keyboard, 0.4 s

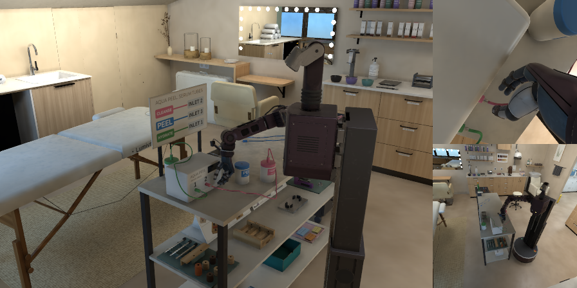R 4 781 1601, -52 64 -56, 52 76 39, 27, tips 12 20 105, 20 59 105, 5 59 106, -8 34 52, -19 33 47. Base. Camera 1713, 0 35 94, 100 0 0

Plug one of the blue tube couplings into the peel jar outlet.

> d25 r9 s7 x1 ring 0 0 2 little 1 0 1
